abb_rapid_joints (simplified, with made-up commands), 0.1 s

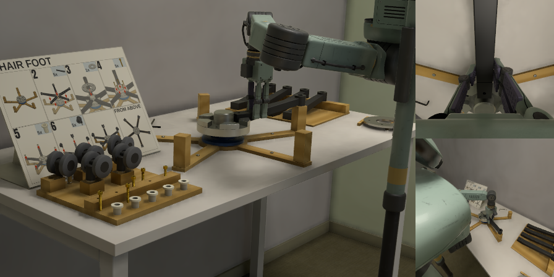R joints -82 98 81 131 78 91 58, 568 94 85, 0 0 -100, -95 31 0, 32. Torso joints 601. Base. Camera -555 1611 513, 63 -73 -26, -75 -66 3
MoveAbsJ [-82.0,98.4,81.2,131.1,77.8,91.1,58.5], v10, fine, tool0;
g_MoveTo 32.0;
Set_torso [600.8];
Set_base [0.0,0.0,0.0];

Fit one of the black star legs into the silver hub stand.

MoveAbsJ [-82.2,98.2,81.1,131.1,77.8,91.0,58.6], v10, fine, tool0;
g_MoveTo 48.2;
Set_base [-0.1,0.0,0.0];
